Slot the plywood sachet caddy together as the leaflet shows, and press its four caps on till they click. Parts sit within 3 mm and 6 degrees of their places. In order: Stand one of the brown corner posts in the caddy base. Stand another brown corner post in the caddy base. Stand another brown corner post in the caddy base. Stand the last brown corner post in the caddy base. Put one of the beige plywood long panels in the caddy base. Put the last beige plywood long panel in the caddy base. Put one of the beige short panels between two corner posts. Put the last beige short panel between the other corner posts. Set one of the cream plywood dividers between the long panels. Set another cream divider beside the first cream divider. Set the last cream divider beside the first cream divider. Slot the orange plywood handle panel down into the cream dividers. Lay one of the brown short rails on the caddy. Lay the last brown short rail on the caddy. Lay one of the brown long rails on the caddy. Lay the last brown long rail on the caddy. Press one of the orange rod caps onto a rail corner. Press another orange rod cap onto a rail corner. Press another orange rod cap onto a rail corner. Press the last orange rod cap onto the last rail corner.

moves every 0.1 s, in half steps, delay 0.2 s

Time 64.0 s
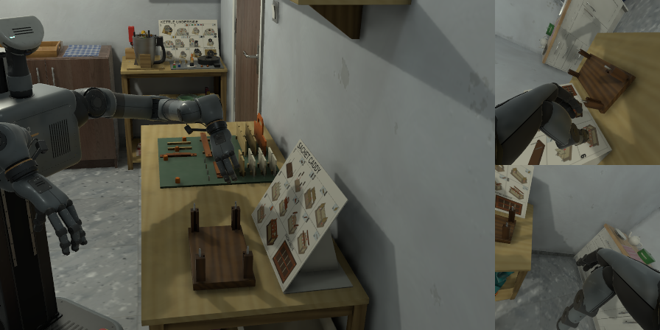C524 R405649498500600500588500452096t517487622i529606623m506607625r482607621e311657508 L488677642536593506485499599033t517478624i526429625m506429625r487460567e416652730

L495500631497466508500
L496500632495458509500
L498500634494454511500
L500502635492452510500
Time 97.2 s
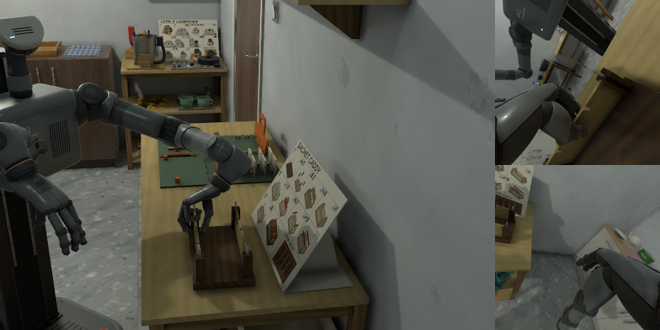C524 R405649498500600500588500452096t517487622i529606623m506607625r482607621e311657508 L468697586498593463600504505017t517470624i525437625m506437624r487460565e443656671

L500478500r500500501
L500468500
L499468502
L499476502
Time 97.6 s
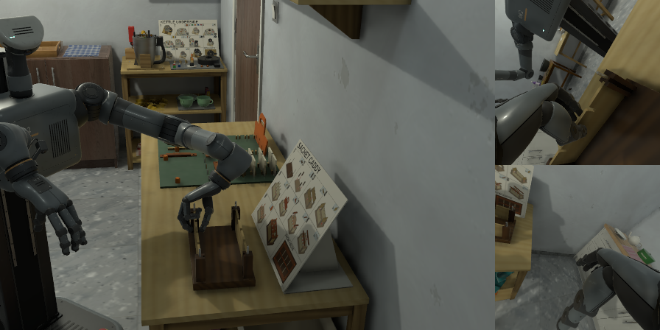C524 R405649498500600500588500452096t517487622i529606623m506607625r482607621e311657508 L468693585498593463600504505017t517470624i525437625m506437624r487460566e443655671

L500488500
hold
hold
hold
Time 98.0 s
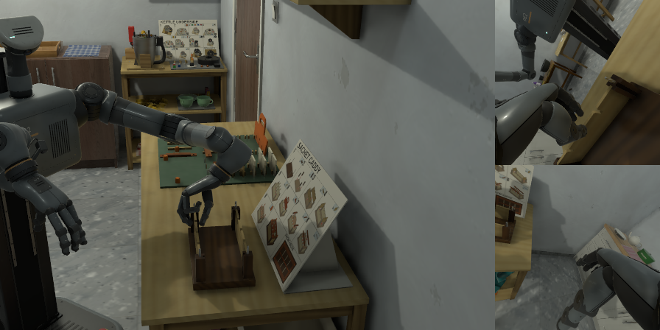C524 R405649498500600500588500452096t517487622i529606623m506607625r482607621e311657508 L468690585498593463600504505017t517470624i525437625m506437624r487460567e443654671

Le497508497
Le490526491
Le485540482
Le482542477
Le481540475
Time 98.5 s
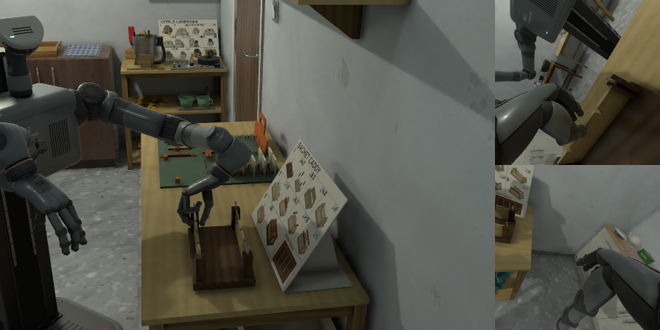C524 R405649498500600500588500452096t517487622i529606623m506607625r482607621e311657508 L468690586498593463600504505017t517470624i525437625m506437624r487460567e442659669

hold
Le494512492
hold
hold
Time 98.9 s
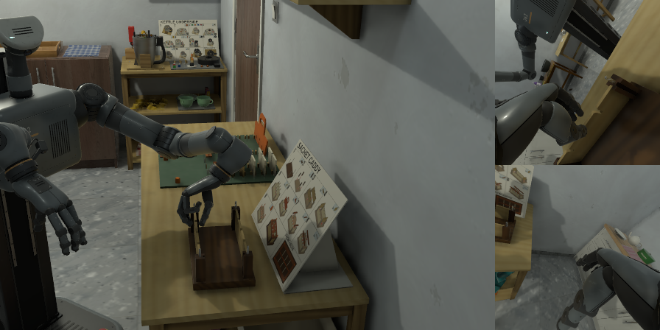C524 R405649498500600500588500452096t517487622i529606623m506607625r482607621e311657508 L468690585498593463600504505017t517470624i525437625m506437624r487460567e439664665

L500482506e506486513
L503462518501496498500e515472530
L505452542503478499500e515470568
L507454568504460501500e506484597
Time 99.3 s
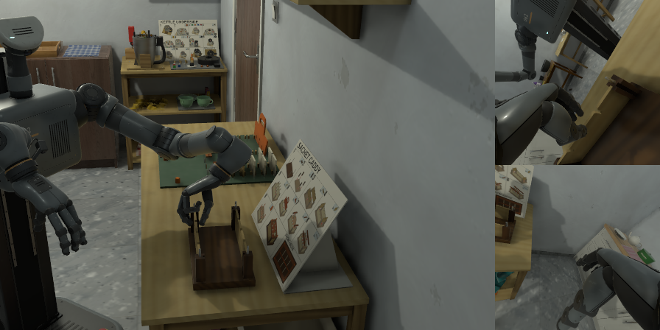C524 R405649498500600500588500452096t517487622i529606623m506607625r482607621e311657508 L468688586499593463600504505017t517470624i525437625m506437624r487460567e440661668

L510462585505450504500e489498608
L510474590504446506500e476506610
L510482585504444506500
L509488581504444506500
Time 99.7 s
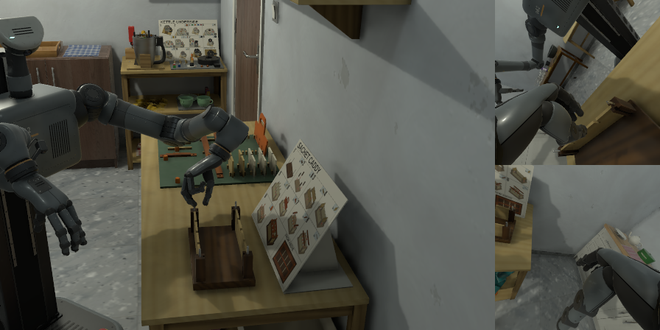C524 R405649498500600500588500452096t517487622i529606623m506607625r482607621e311657508 L470679601509594468594503535017t517470624i525437625m506437624r487460567e439660691

L508492577504444506500e457506587
L509494575504444506500e453506579
L510496573504444506500e452500575
L510498571504444506500
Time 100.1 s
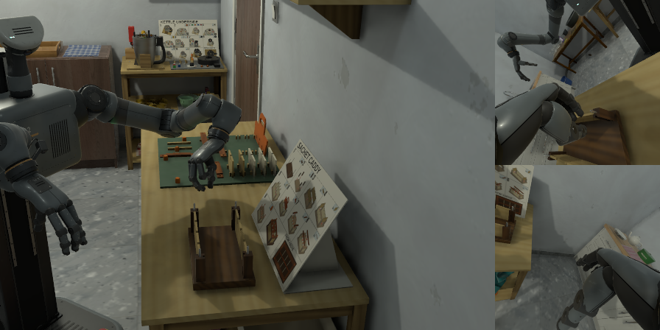C524 R405649498500600500588500452096t517487622i529606623m506607625r482607621e311657508 L472676619517596476570505571017t517470624i525437625m506437624r487460567e430661710

L511498569502442507500
L511498567502442507500
L510500566502444507500
L510502566500444506500
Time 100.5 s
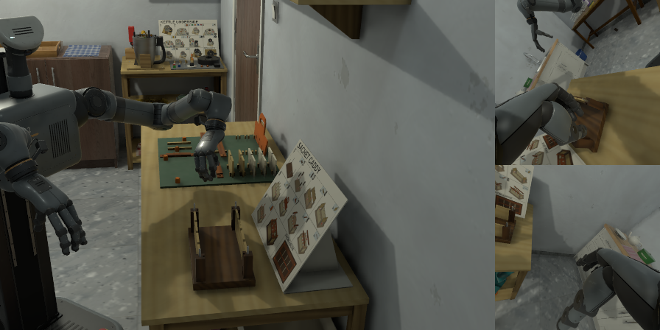C524 R405649498500600500588500452096t517487622i529606623m506607625r482607621e311657508 L475676637521597489529505596017t517470624i525437625m506437624r487460567e418659725

L510502566500444506500
L510502566500444506500
L510504564499444508500
L510504564497442508500
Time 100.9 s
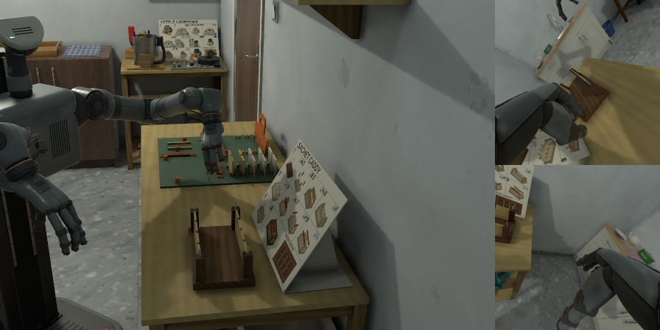C524 R405649498500600500588500452096t517487622i529606623m506607625r482607621e311657508 L477676649520598496492506599017t517470624i525437625m506437624r487460567e406659734

L510504566498442506500
L509504568496444505500
L511506569496444505500
L511506569496444505500
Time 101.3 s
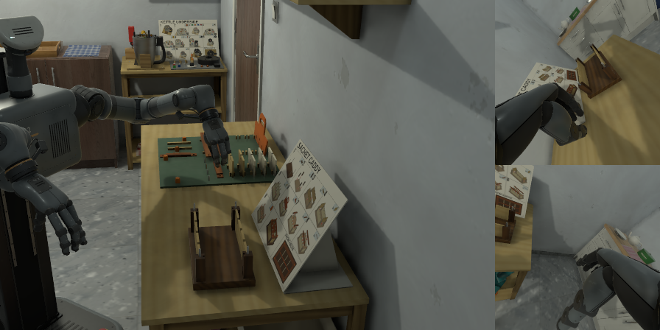C524 R405649498500600500588500452096t517487622i529606623m506607625r482607621e311657508 L478677664515599502450506587017t517470624i525437625m506437624r487460567e395662739

L512508571496444505500
L512508573494442504500
L511508575495442503500
L510510577495444503500
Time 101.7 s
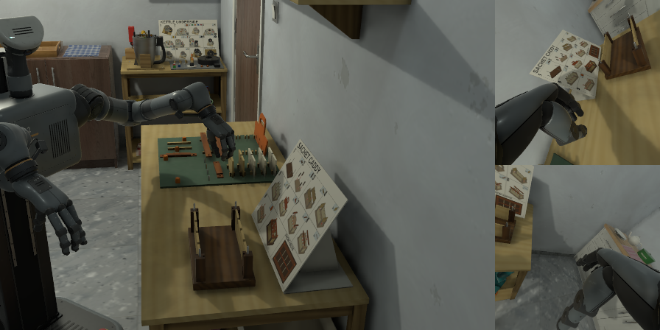C524 R405649498500600500588500452096t517487622i529606623m506607625r482607621e311657508 L481678680511599503419507558017t517470624i525437625m506437624r487460567e387665740

L511512582495444503500
L513514587493444502500
L515520594494444500500
L514524597496446501500
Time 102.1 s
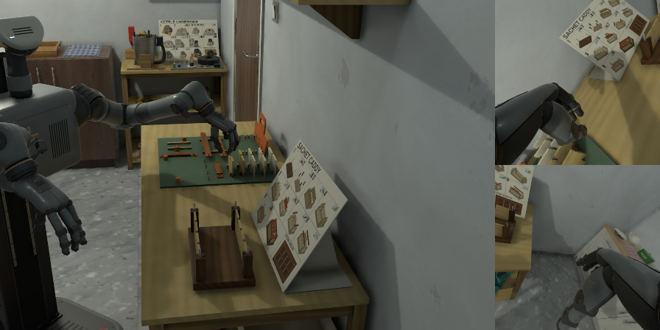C524 R405649498500600500588500452096t517487622i529606623m506607625r482607621e311657508 L483680697507600502402507518017t517470624i525437625m506437624r487460567e381669739

L512530590497462501500
L511536575498478499500
L506538544
L501534517
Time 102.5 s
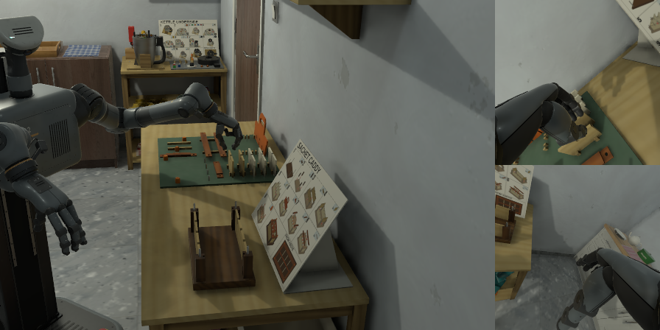C524 R405649498500600500588500452096t517487622i529606623m506607625r482607621e311657508 L486686717507600501401507485017t517470624i525437625m506437624r487460567e377672738

L499522502
L500512500
hold
L500502500
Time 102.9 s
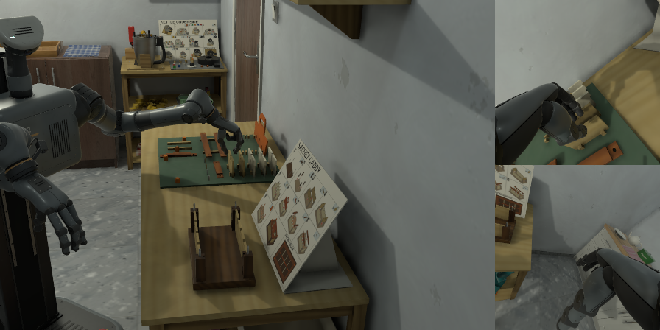C524 R405649498500600500588500452096t517487622i529606623m506607625r482607621e311657508 L486692721507600501402507483017t517470624i525437625m506437624r487460567e376674737

hold
hold
hold
L501516498
L501532498
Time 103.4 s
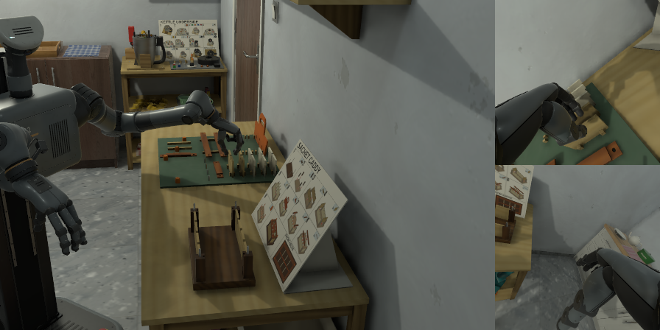C524 R405649498500600500588500452096t517487622i529606623m506607625r482607621e311657508 L486692721507600501402507483017t517470624i525437625m506437624r487460567e375674737

L500532500
L500524500e494500500
L500516500
hold
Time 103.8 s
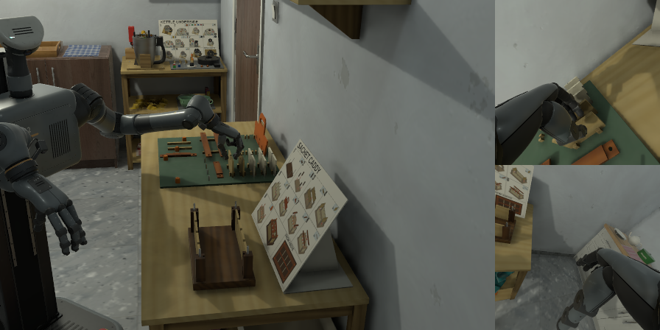C524 R405649498500600500588500452096t517487622i529606623m506607625r482607621e311657508 L487698721507600501402507483017t517470624i525437625m506437624r487460567e374675737

L500502500
hold
hold
hold
Lt500495500i500505500m500504500
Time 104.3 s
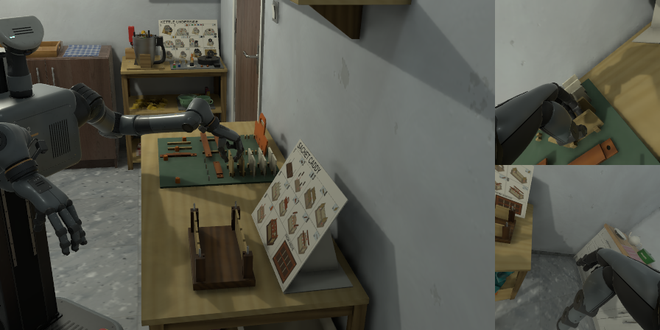C524 R405649498500600500588500452096t517487622i529606623m506607625r482607621e311657508 L487699721507600501402507483017t517470624i525437625m506437624r487460567e374675737

hold
Lt500495500i499505500m500504500
Lt500495500i499506500m500505500
Lt500496500i499506500
Lt500495500i499506500m500505500
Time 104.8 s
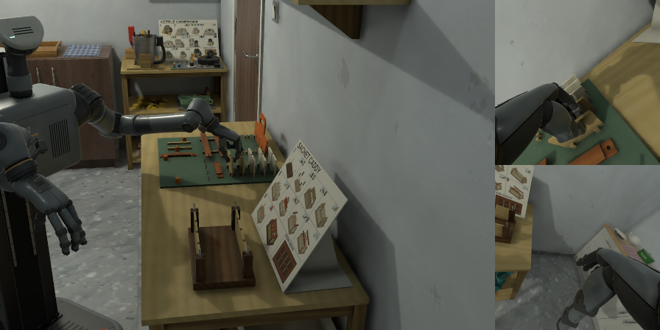C524 R405649498500600500588500452096t517487622i529606623m506607625r482607621e311657508 L487699721507600501402507483006t517464624i524443625m506442624r487460567e374675737

Lt500500499i500501499m500502500
Lt500494498i500504498m500502499
Lt501488496i499506497m500503498r500500497
Lt502484495i499508497m500505497
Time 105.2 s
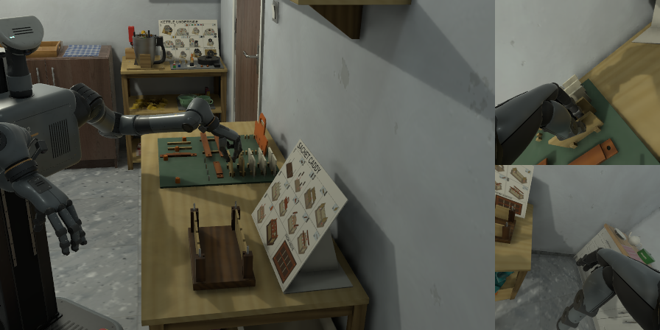C524 R405649498500600500588500452096t517487622i529606623m506607625r482607621e311657508 L487699721507600501402507483003t517464624i524445625m506445625r487460567e374675737

L500494500r500500497
L500480500t502486495r500500497
L500462500r500500497
L498446499r500500497
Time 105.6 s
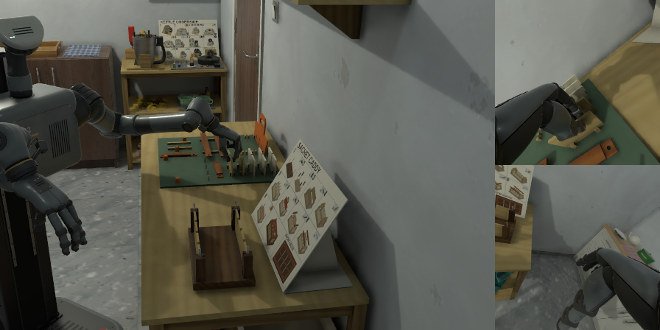C524 R405649498500600500588500452096t517487622i529606623m506607625r482607621e311657508 L487698721507600501402507483001t517462624i524445625m506445624r487460563e374675737

L499428485500504500500
L499412460500510500500i499509497r500499497
L498412430502518501500
L499422403502526501500
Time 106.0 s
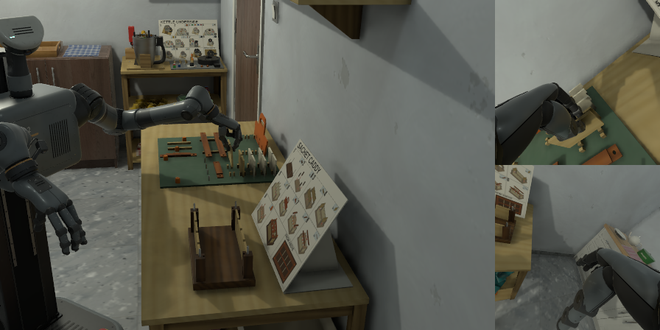C524 R405649498500600500588500452096t517487622i529606623m506607625r482607621e311657508 L486683717507600501401507486001t517462623i524445625m506444624r487460560e379671739

L498438386499530502500t502487496r500499498e556466504
L499454377499534502500
L498464373500536500500
L499470371500538500500
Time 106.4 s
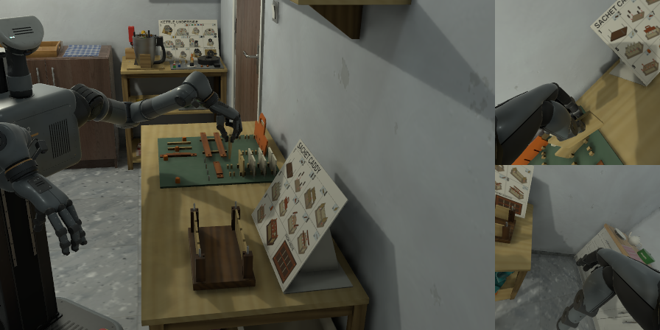C524 R405649498500600500588500452096t517487622i529606623m506607625r482607621e311657508 L486669693507600500401507508001t517463624i524445625m506444624r487458557e391664739

L497474368500540500500
L497480368498542499500
L497484368498542499500
L499486369498544499500
